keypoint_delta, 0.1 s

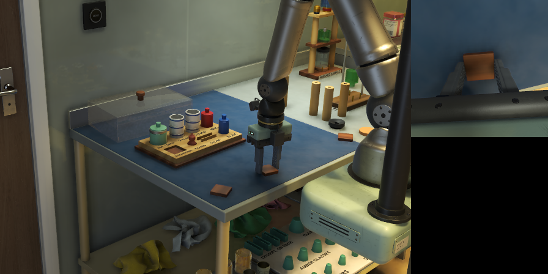R 183 722 1522, 0 100 1, 87 0 50, 43. Camera 738, 1 39 92, 100 -3 0

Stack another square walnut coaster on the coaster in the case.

R500500500505500503495500497
